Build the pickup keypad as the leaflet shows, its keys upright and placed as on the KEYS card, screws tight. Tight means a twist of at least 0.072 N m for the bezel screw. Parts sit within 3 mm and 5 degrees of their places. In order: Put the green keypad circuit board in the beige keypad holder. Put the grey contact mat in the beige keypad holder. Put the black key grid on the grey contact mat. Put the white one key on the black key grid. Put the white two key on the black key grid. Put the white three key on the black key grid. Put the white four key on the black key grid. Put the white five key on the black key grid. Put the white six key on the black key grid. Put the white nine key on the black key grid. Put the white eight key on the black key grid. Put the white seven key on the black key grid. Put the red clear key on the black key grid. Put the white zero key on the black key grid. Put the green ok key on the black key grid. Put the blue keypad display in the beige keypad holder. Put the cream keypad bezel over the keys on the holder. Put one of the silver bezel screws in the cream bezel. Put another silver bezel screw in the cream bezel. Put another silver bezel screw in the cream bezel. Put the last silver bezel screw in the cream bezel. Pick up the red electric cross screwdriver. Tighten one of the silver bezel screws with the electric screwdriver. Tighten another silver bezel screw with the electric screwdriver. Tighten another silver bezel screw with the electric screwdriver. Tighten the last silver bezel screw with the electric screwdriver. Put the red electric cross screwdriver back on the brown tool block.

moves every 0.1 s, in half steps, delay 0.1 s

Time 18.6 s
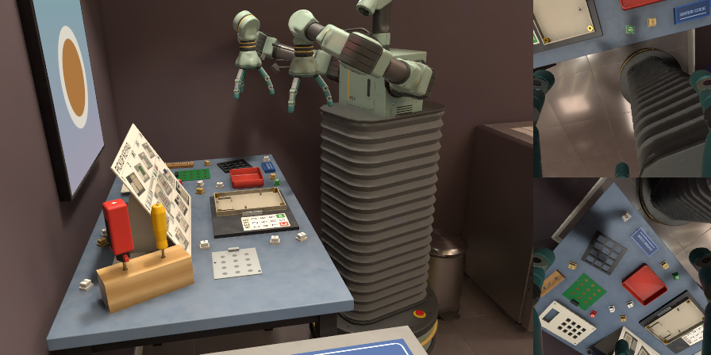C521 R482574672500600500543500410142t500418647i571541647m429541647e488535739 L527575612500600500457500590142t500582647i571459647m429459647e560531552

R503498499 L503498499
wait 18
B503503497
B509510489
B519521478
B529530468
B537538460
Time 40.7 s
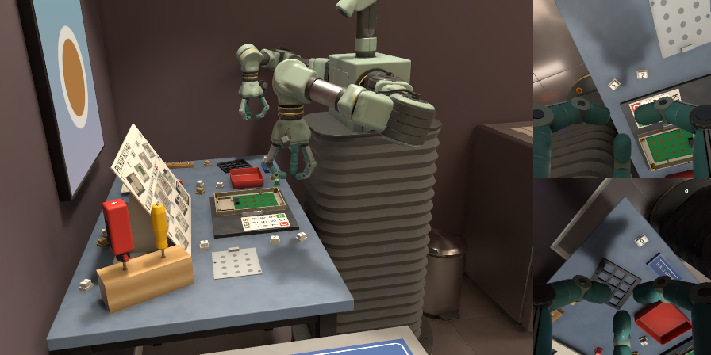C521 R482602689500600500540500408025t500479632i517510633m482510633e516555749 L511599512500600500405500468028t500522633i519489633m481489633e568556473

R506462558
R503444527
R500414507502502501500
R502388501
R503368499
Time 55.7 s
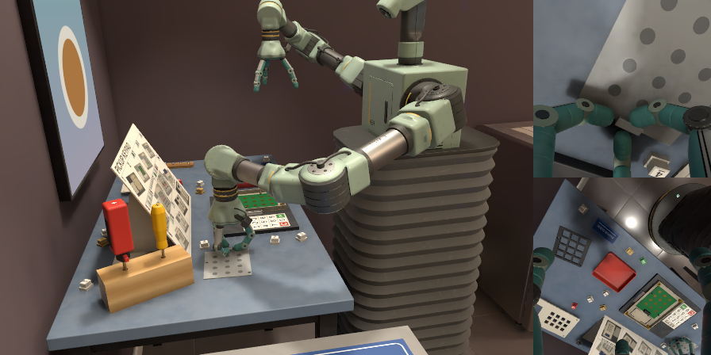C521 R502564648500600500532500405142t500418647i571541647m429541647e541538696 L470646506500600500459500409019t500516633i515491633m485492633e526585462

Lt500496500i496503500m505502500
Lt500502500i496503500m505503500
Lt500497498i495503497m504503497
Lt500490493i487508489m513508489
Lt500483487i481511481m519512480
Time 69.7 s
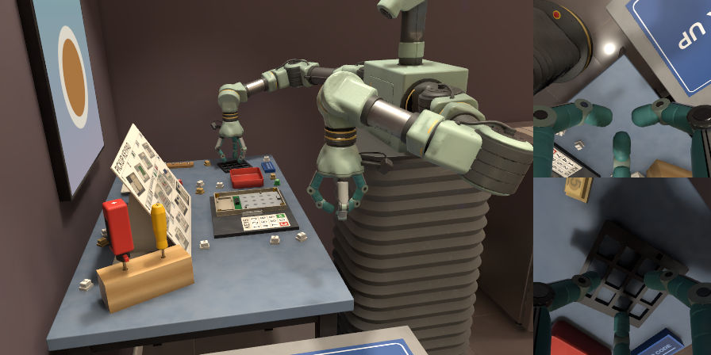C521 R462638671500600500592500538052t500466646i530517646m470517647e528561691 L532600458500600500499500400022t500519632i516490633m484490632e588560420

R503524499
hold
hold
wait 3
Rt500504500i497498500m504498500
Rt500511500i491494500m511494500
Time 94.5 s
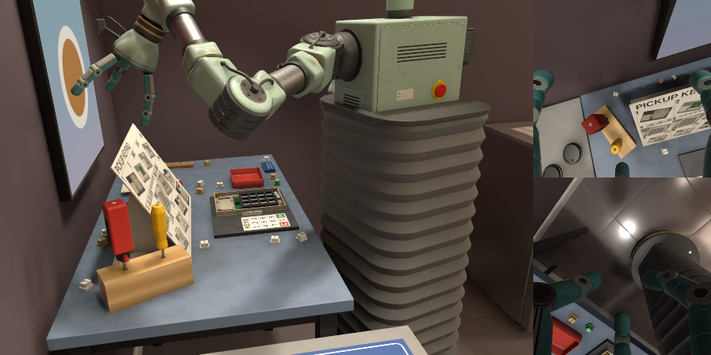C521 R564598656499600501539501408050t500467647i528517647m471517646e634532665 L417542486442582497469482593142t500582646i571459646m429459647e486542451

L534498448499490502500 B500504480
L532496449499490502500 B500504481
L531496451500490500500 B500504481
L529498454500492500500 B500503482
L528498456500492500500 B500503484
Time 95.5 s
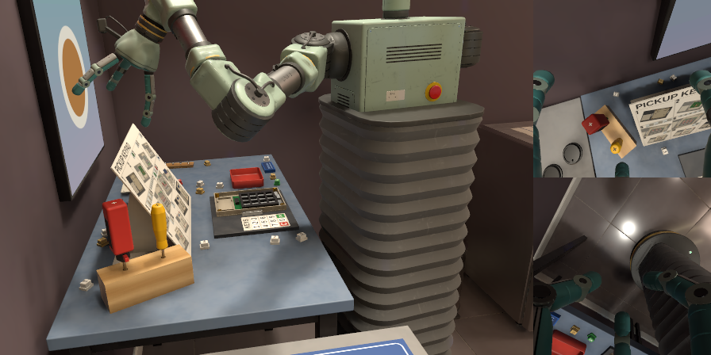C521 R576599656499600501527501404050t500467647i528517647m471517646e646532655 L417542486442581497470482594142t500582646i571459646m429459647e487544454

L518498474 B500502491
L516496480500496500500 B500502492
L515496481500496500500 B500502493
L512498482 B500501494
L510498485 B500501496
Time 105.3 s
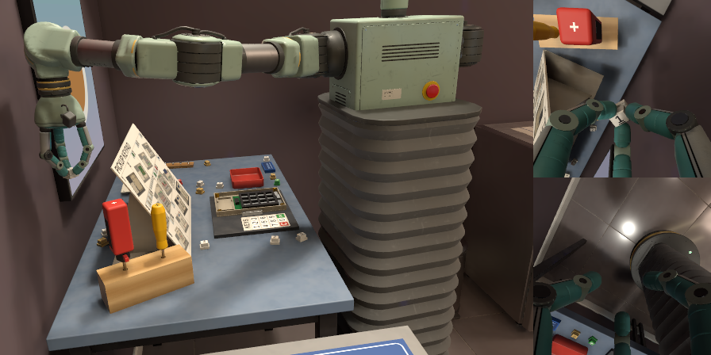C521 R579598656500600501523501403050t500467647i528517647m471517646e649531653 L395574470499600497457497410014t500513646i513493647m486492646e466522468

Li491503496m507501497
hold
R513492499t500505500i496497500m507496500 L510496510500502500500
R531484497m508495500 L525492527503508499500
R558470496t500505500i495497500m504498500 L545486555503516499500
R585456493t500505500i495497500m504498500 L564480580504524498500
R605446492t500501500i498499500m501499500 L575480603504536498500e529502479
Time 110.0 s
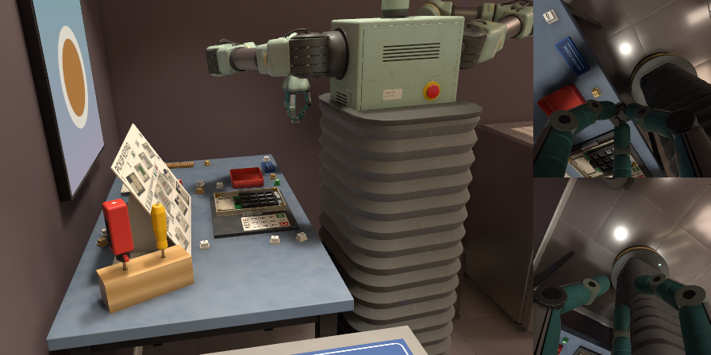C521 R636570652500600500523500403031t500477647i520512647m480512646e699517621 L524593646499600499598501518014t500513646i513492647m486492646e465537608

L499498497501502498500
hold
hold
hold
hold
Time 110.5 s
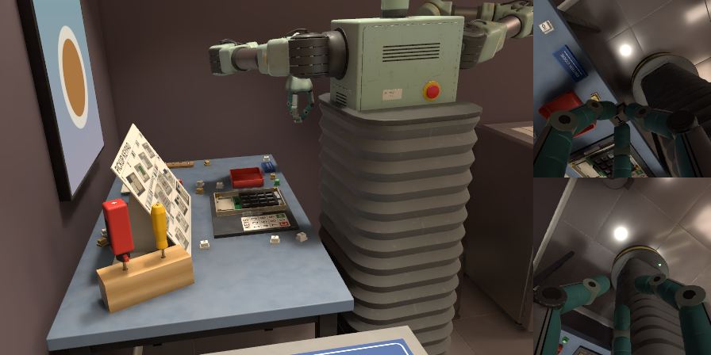C521 R636569652500600500523500403031t500477647i520512647m480512646e699517621 L525593647500600500599500515014t500513646i513492647m486492646e466537608

hold
R496496495 L497498498
R496496495
hold
L498498496
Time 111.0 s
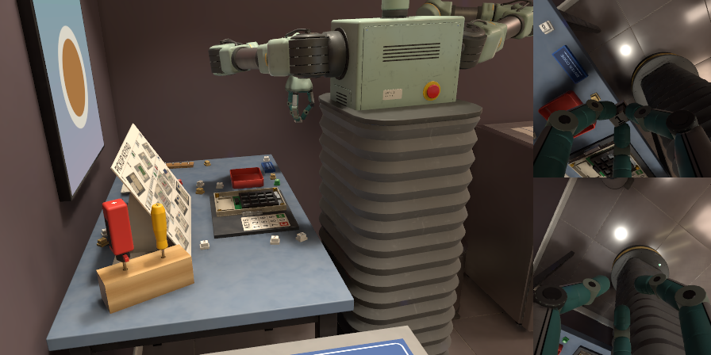C521 R636570652500600500523500403031t500477647i520512647m480512646e699517621 L525593647500600500599500515014t500513646i513492647m486492646e466537608

hold
hold
B500499502
B502498508
B504496516
B506493525
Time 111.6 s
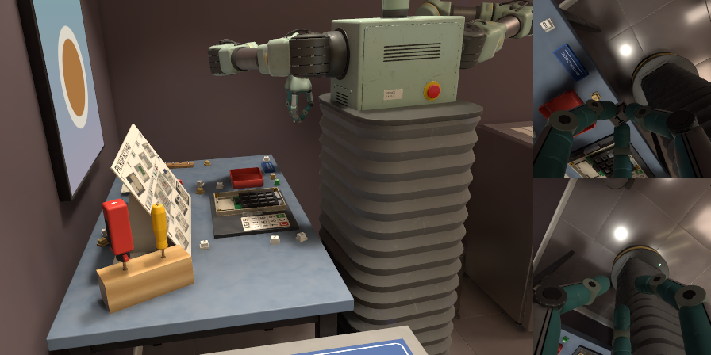C521 R635569653500600500524500403031t500477647i520512647m480512646e699517622 L524593646500600500599500516014t500513646i513492647m486492646e466537608

B507490534
B509488543
B511486551
Lt500499499 B513484558
B515482564
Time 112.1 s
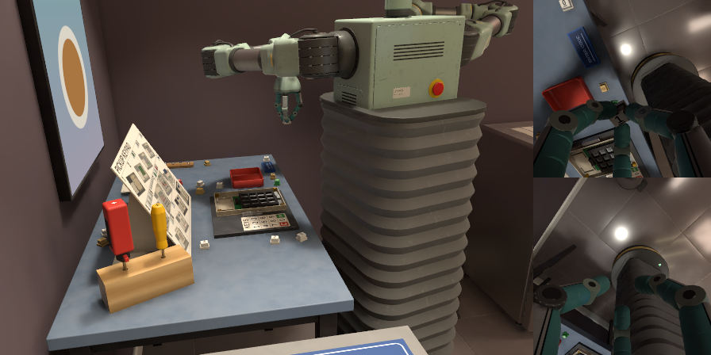C521 R620569668500600500540500409031t500477647i520512647m480512646e688517649 L512593643500600500595500533014t500513646i513492647m486492646e461537594

B516481570
B517479575
B518478579
B519478583
B520478585
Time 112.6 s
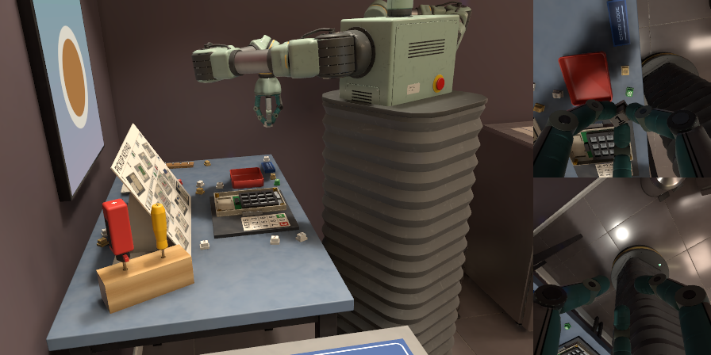C521 R595570685500600500561500421031t500477647i520512647m480512646e669517679 L496593634500600500584500554014t500513646i513492647m486492646e459537577

B520477586
B520476587
B519477586
B519477584
B519478582
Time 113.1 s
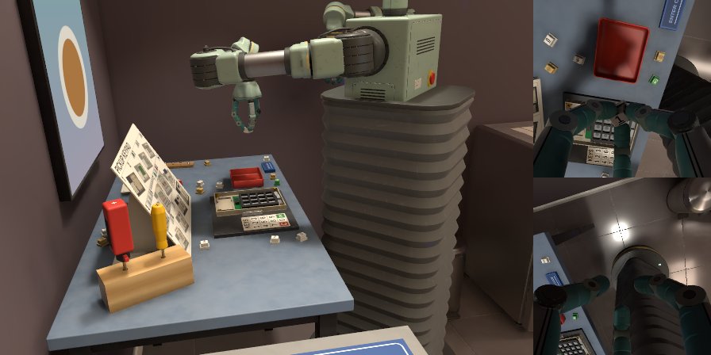C521 R559570696500600500582500443031t500477647i520512647m480512646e630517713 L480593618500600500563500577014t500513646i513492647m486492646e461537552

B518479579
B517480574
B516481568
B514483563
B512485556
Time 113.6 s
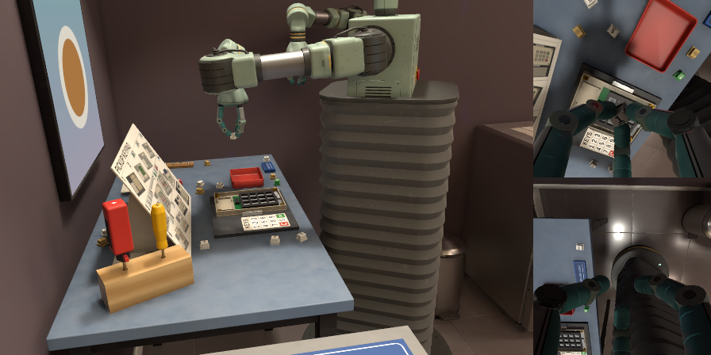C521 R525570697500600500595500467031t500477647i520512647m480512646e589516732 L470593600500600500540500592014t500513646i513492647m486492646e470537531

B511486548
B509488540
B507491532
B505494524
B503496515
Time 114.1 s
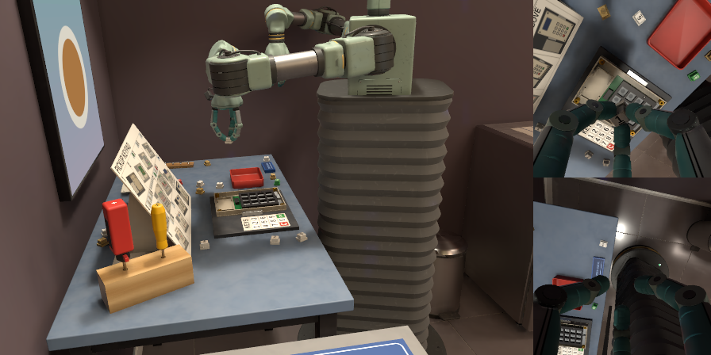C521 R507570693500600500598500482031t500477647i520512647m480512646e562517738 L467593589500600500526500597014t500513646i513492647m486492646e478537520

B501498507
B500498506
B499496512
B498493521
B497490530
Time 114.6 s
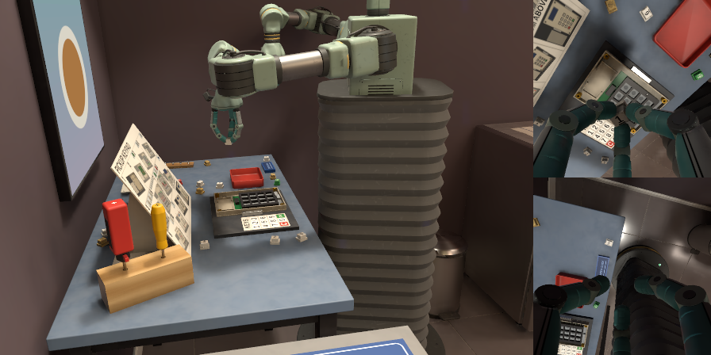C521 R503569691500600500599500486031t500477647i520512647m480512646e556517739 L468593586500600500522500598014t500513646i513492647m486492646e481537517

B497487539
Li490503495 B497485547
B496482554
B495480561
B495478567
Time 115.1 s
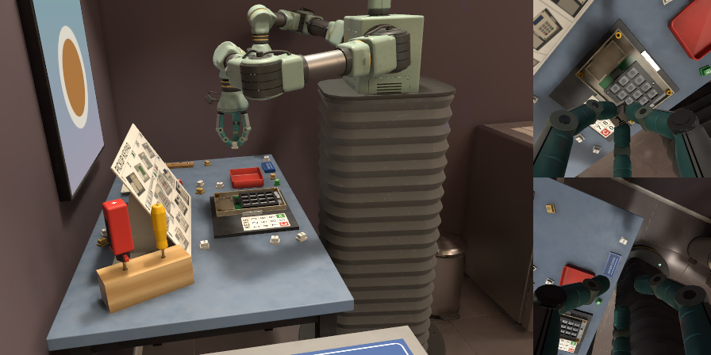C521 R492570684500600500600500502031t500477647i520512647m480512646e538517740 L473593574500600500506500600014t500513646i513492647m486492646e496537510

B496476573
B495475577
B495474581
B495473584
B495471586
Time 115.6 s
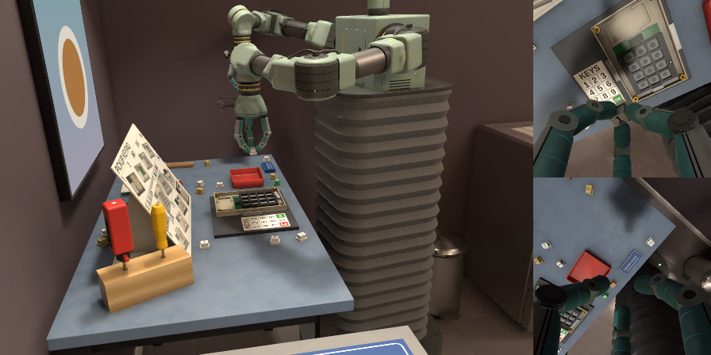C521 R474569666500600500595500532031t500477647i520512647m480512646e498517732 L489593556500600500476500597014t500513646i513492647m486492646e533537501

B494471587
B494471587
B495472586
B495473584
B495474581
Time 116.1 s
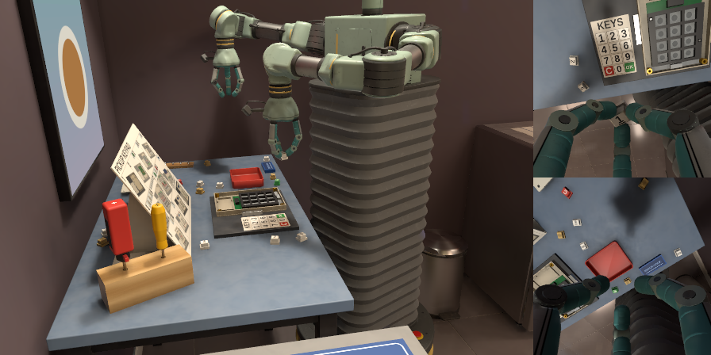C521 R462569643500600500580500560031t500477647i520512647m480512646e465517713 L510593543500600500447500585014t500513646i513492647m486492646e569537504

B495474577
B495476573
B495478568
B496480561
B496482554
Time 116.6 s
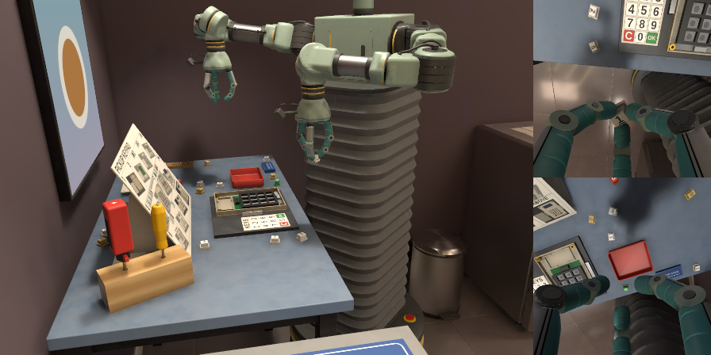C521 R458570623500600500564500577031t500477647i520512647m480512646e446517694 L528593538500600500429500570014t500513646i513492647m486492646e593537512

B497485547
B497487540
B498490531
B498493522
B499496513
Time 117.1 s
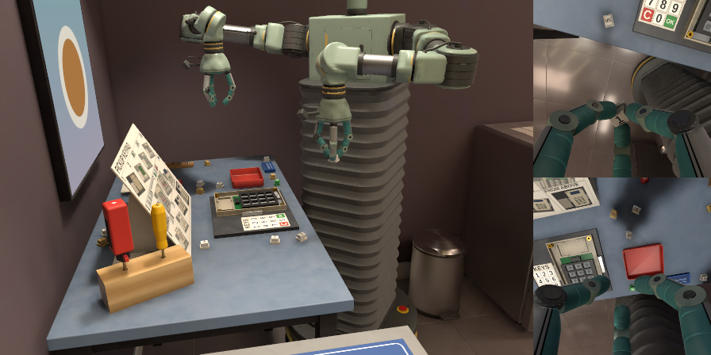C521 R458570611500600500552500585031t500477647i520512647m480512646e435516678 L540593536500600500419500559014t500513646i513492647m486492646e609537522

L504498501
hold
hold
hold
R503506502e501510496 L502506501e497510501
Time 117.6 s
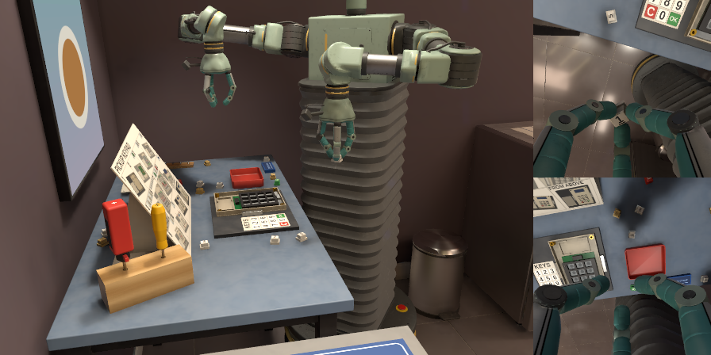C521 R458569609500600500551500586031t500477647i520512647m480512646e434517675 L542593536500600500418500558014t500513646i513492647m486492646e611537523

R503522502e499524494 L502520504e497524501
R503540502e499538494 L503540502e497540501
R502552501e499548494 L503552502e497552501
R503554499e499552494 L503556499e497556501
R504552501e499554494 L503554499e497556501
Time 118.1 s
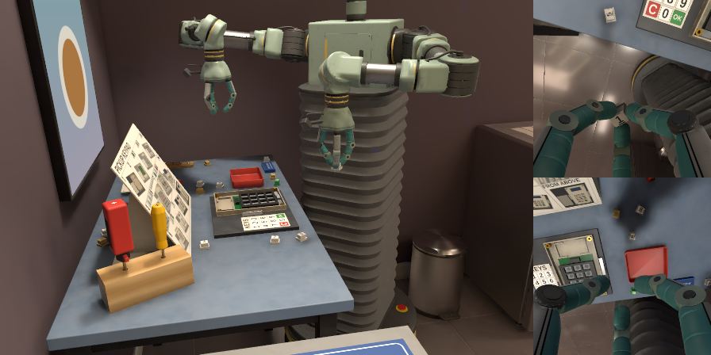C521 R458577610500600500551500586031t500477647i520512647m480512646e434521675 L542600536500600500418500558014t500513646i513493647m486492646e611542523

R504544501e499550494 L502546501e497550501
R503538502e499544494 L503538502e498544499
R503536502e501542496 L503536502e498542499
R503546502e501548496 L503546502e498550499
R504552501e500554493 L503552502e498556499
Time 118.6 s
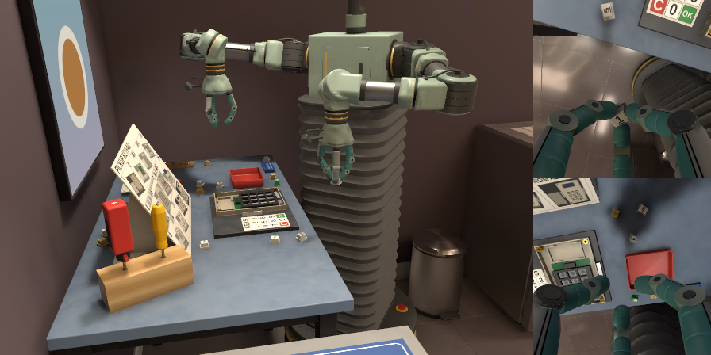C521 R458588610500600500551500586031t500477647i520512647m480512646e434534676 L541611536500600500418500558014t500513646i513493647m486492646e611555523

R503556499e500558493 L504558501e497560501
R503552499e499558494 L503554499e497558501
R502546501e499552494 L503546499e498552499
R503532502e501544496 L502532501e498542499
R503516502 L503516502
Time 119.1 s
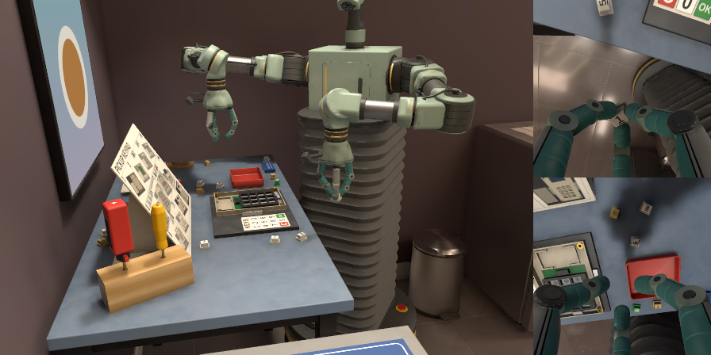C521 R458599610500600500551500586031t500477647i520512647m480512646e434545676 L542622536500600500418500558014t500513646i513493647m486492646e611566523

Lm509502496
hold
hold
hold
Lt500498500
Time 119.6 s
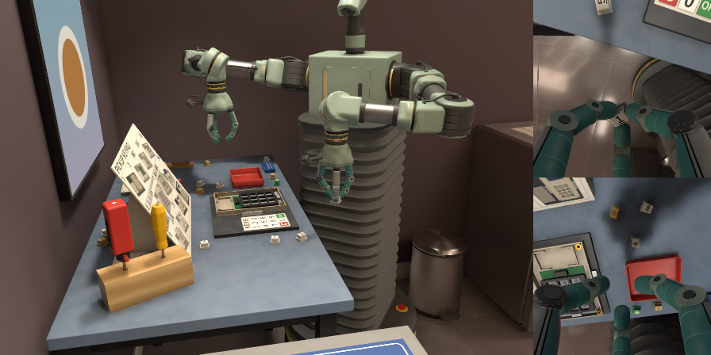C521 R458599610500600500551500586031t500477647i520512647m480512646e434547676 L542623536500600500418500558014t500513646i513493647m486492646e611567523

L502500501
L487500508499506502500
L468500519498514503500
L437502532495526504500
L411502545495536504500
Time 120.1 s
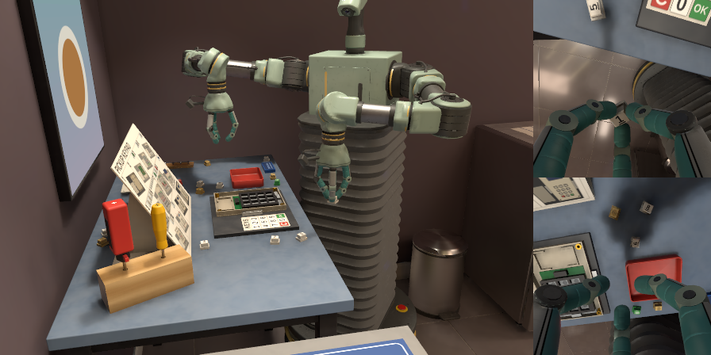C521 R458599610500600500551500586031t500477647i520512647m480512646e434547675 L539623538499600499421500561014t500513646i513493647m486492646e609567523

L392504554492544504500
L384504559492546504500
L383504560489548505500
L383502560489548505500e383498543
L383504560489548505500
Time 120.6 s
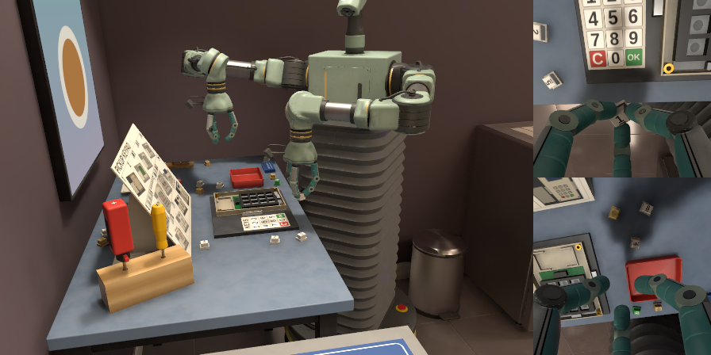C521 R458600610500600500551500586031t500477647i520512647m480512646e434547675 L515624549496600494444502583014t500513646i513493647m486492646e587566528

L383504560489548505500
L383504560489548505500
L384504559488546504500
L392506554489544502500
L405512549491538503500e415510570
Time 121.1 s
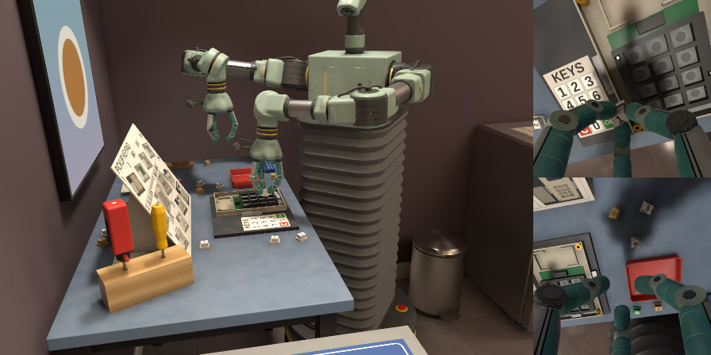C521 R458600610500600500551500586031t500477647i520512647m480512646e434547675 L490626562491599489475508596014t500513646i513493647m486492646e564564540

L433522534493528503500
L465534519
L488530506
L501520503499502502500
hold
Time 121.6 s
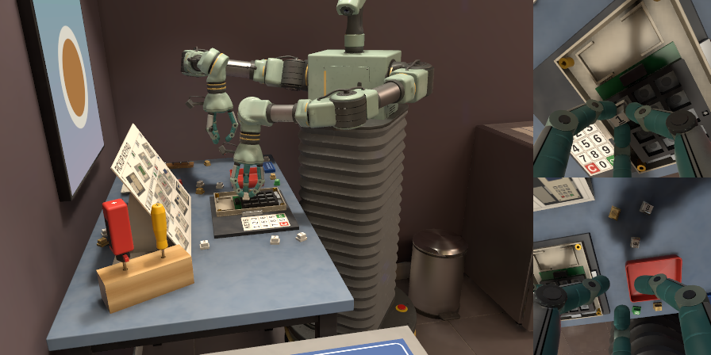C521 R458600610500600500551500586031t500477647i520512647m480512646e434546675 L479631567488598487490512599014t500513646i513493647m486492646e552567550

L503500502
hold
Lm508501497
hold
Li491502496
L504496501
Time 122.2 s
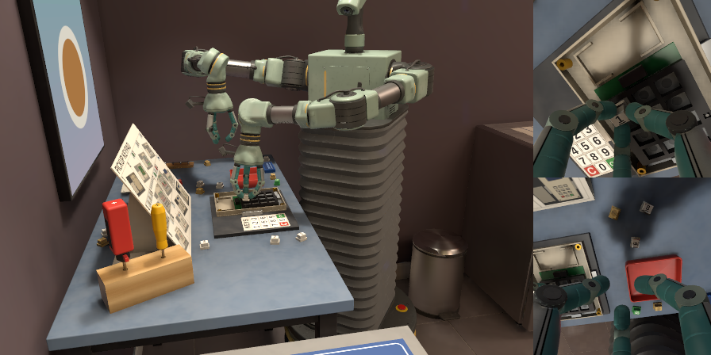C521 R458600610500600500551500586031t500477647i520512647m480512646e434546675 L479632567488598487490512599014t500513646i513492647m486492646e552567551

L506496499
hold
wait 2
L503502502499496497500
L503508502499494497500
L503510502
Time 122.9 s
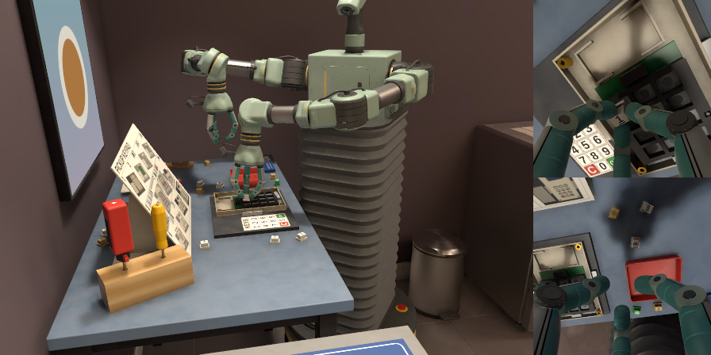C521 R458600610500600500551500586031t500477647i520512647m480512646e434546675 L479632567488598487490512599014t500513646i513492647m486492646e552567550

L503510502
L502508501
L503506502
L503502502
L504500505
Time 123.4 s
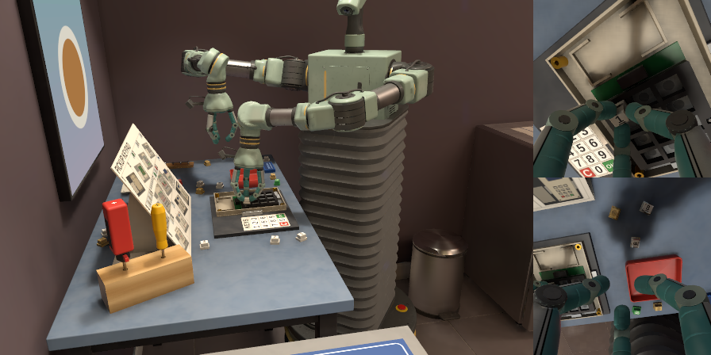C521 R458600610500600500551500586031t500477647i520512647m480512646e434546675 L479634567490599487488512598014t500513646i513492647m486492646e552569551

L505498503503500499500
L507498505504500501500
L506498502509500501500
L507500500510500500500
L504500498512500496500
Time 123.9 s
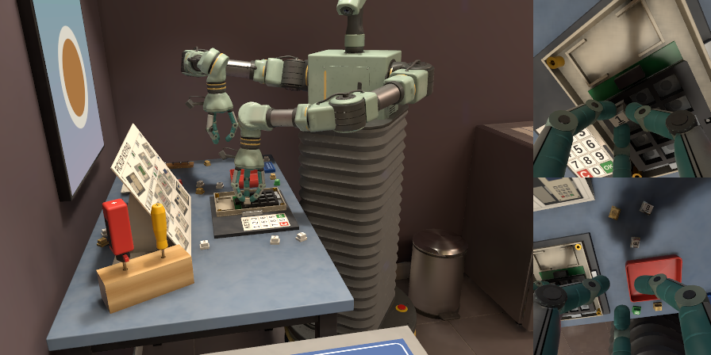C521 R458600610500600500551500586031t500477647i520512647m480512646e434546675 L480635568490599489488510599014t500513646i513492647m486491646e552569551

L502500497512498494500m508502496
L499500497511498491500
L499500497510500492500
Lm507502497
Li490503495
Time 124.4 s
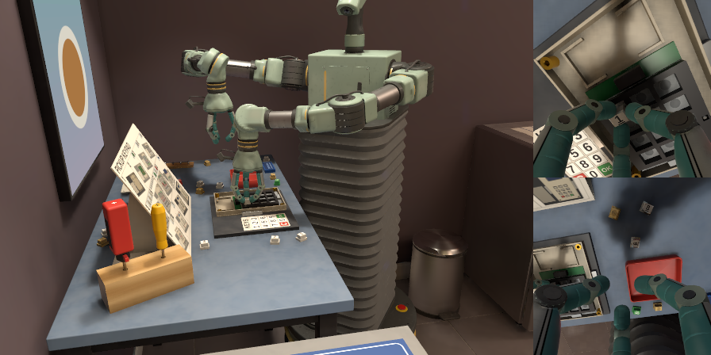C521 R458600610500600500551500586031t500477647i520512647m480512646e434546675 L479635567494600497487503599014t500513646i514492647m487492646e551570552

hold
hold
Li495501498m504501499
Lt500499500i500500501m501500500
Lt500502500i502499500m499499500
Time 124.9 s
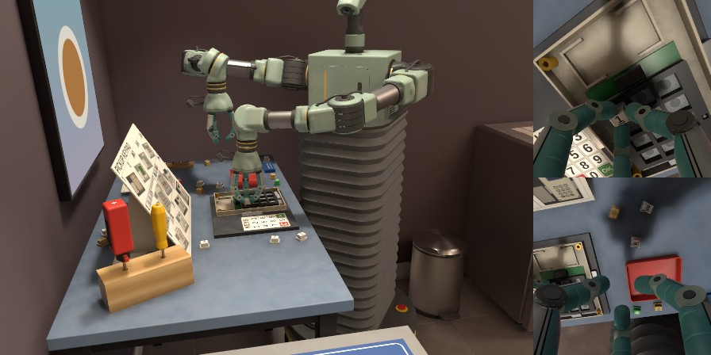C521 R458600610500600500551500586031t500477647i520512647m480512646e434546675 L479635567495600498488501599014t500513646i513492646m486492646e551570552

Lt500503500i503499500m498499500
Lt500505499i503498499m497498499
Lt500504500i503498500m497498500
Lt500504500i502499500m498499500
Lt500503501
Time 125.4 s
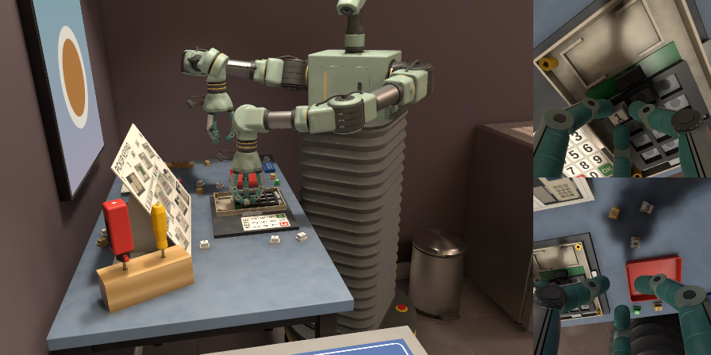C521 R458600610500600500551500586031t500477647i520512647m480512646e434546675 L479635567495600498488501599022t500517646i517490647m483490646e551570552

hold
hold
L504494501
L504490501
L504482501
L503470499
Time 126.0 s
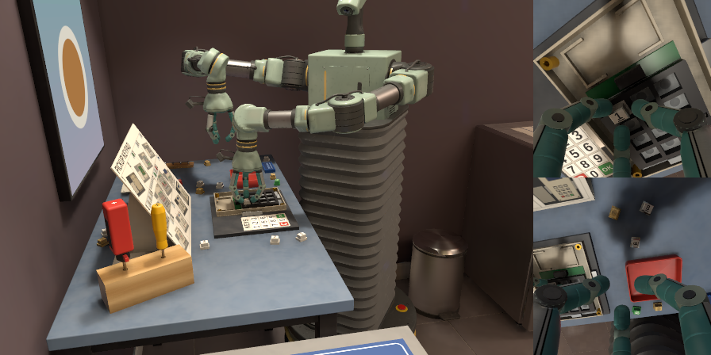C521 R458600610500600500551500586031t500477647i520512647m480512646e434546675 L480635567495600498488501599025t500520647i518490647m483490646e551570552

L508462488500498500500
L516460470501494498500
L529470440501488498500
L541482412502484497500
L549492390501480498500
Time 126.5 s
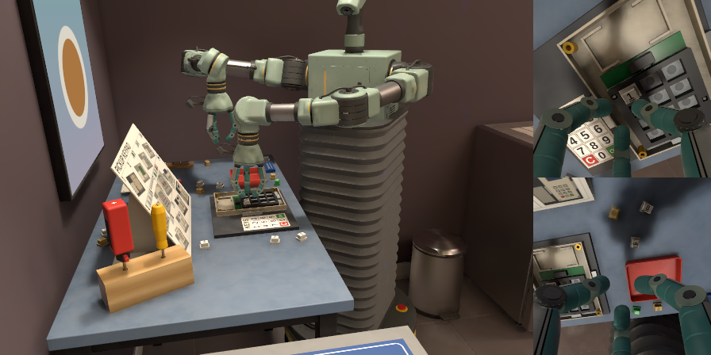C521 R458600610500600500551500586031t500477647i520512647m480512646e434546675 L482628561496600498484501599025t500520647i518490647m483490646e553565550

L554496379502480497500e545506463
L555498378502480497500e540506467
L557498379502480497500
L556500380501478498500
L556498380501478498500
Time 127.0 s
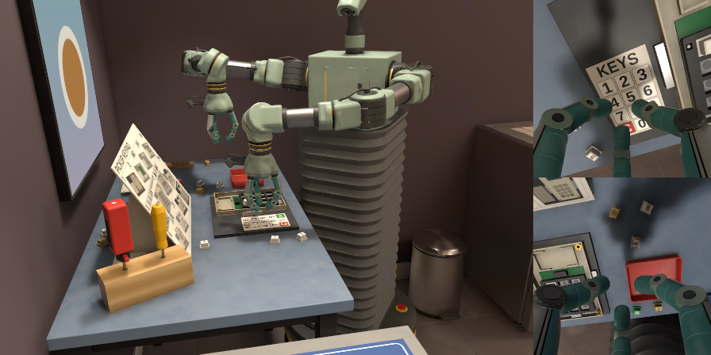C521 R458600610500600500551500586031t500477647i520512647m480512646e434547675 L492628536498600500470500595025t500520647i518490647m483490646e563565541

L550498391499480497500
L541498412499484497500
L529498440499490497500
L516496470
L508496488
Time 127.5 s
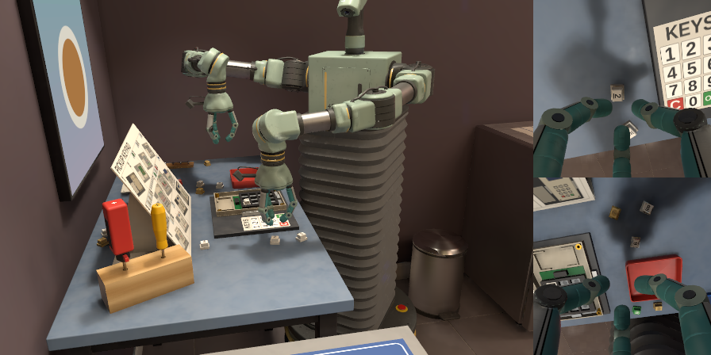C521 R458600610500600500551500586031t500477647i520512647m480512646e434547675 L500629516500600500458500591025t500520647i518490647m483490646e568564538

hold
hold
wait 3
L504498505
hold
hold
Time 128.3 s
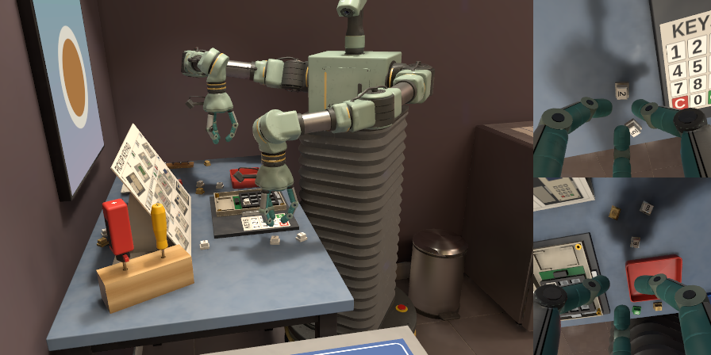C521 R458600610500600500551500586031t500477647i520512647m480512646e434547675 L500628515500600500458500591025t500520647i518490647m483490646e567564538

hold
L504514501t500503500i502498500m497499501
L504530501
L504550501500498500500t500503500
L503558499m499499500
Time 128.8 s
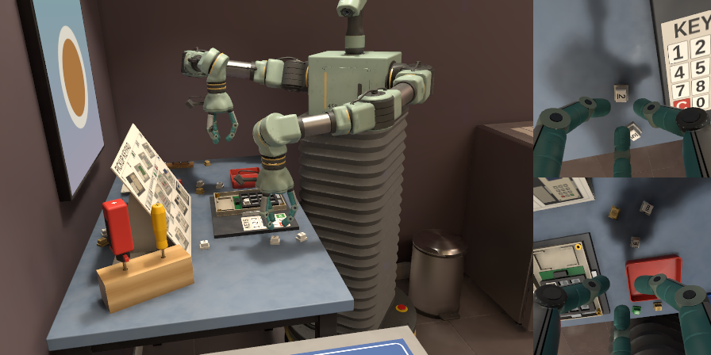C521 R458600610500600500551500586031t500477647i520512647m480512646e434547675 L500631515500600500458500591029t500523647i519488647m480489647e567565538

L503556502i501500500
L503542502
L503524502
L503510502499500502500
hold
